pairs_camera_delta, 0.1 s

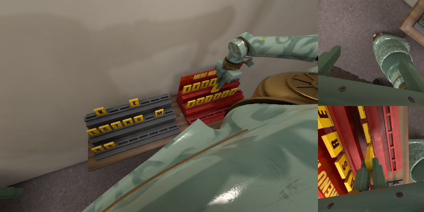R 312 -108 612, 0 56 83, 32 78 -53, 8. L -428 264 290, 0 56 83, 79 -51 34, 110. Base. Head -38 56. Camera 1458, 0 -56 -83

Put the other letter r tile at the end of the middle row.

R: position x=+52 y=-7 z=+9 rotation rx=+0.2 ry=+0.2 rz=-0.1 grip=-8 | L: position x=+0 y=+0 z=+0 | base forward=+0 left=+0 turn_left=+0.0
